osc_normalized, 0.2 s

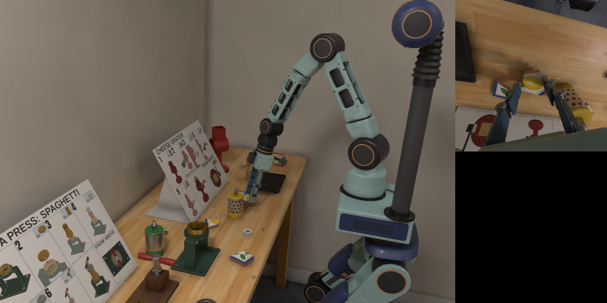R 437 -79 53, 22 7 -97, -46 89 -4, 51. Base. Camera 70 1398 782, 28 -90 -34, -95 -31 3

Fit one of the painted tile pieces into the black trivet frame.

[-0.017, -0.184, 0.053, -0.141, -0.004, 0.349, 0.40, 0.000, 0.000, 0.000]
